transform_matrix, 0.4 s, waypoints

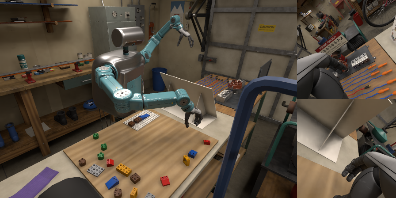R 614 -174 95, -1 0 -100, 60 80 0, 44, tips 15 17 124, 24 76 125, 6 76 125. L 347 478 407, 0 0 -100, -100 0 0, 96, tips 15 12 123, 21 -106 124, 4 -106 125. Base. Camera 760 -1003 657, -40 80 -45, 89 46 1
right matrix: -0.801 0.598 -0.008 0.614 0.598 0.801 0.001 -0.174 0.007 -0.004 -1.000 0.095; gripper: 0.044; thumb: 0.015 0.017 0.124; index: 0.024 0.076 0.125; middle: 0.006 0.076 0.125
left matrix: 0.000 -1.000 0.004 0.347 -1.000 0.000 0.000 0.478 0.000 -0.004 -1.000 0.407; gripper: 0.096; thumb: 0.015 0.012 0.123; index: 0.021 -0.106 0.124; middle: 0.004 -0.106 0.125
base: 0.000 0.000 0.000

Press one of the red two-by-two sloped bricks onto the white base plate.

right matrix: -0.452 0.892 0.003 0.690 0.892 0.452 -0.001 -0.190 -0.002 0.002 -1.000 0.099; thumb: 0.015 0.018 0.124
left matrix: -0.001 -1.000 0.007 0.347 -1.000 0.001 0.000 0.478 0.000 -0.007 -1.000 0.407
